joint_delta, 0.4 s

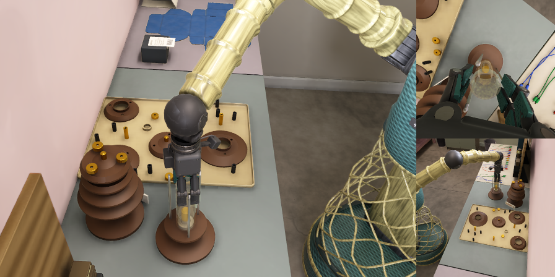R joints 124 14 37 72 -40 -68 -131, 908 -116 1023, -1 0 -100, 31 95 0, 61. Torso joints 602. Base. Camera 1189 420 1765, -39 -62 -69, -87 49 5

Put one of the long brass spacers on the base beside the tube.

R530501507486515459490500 B500500500
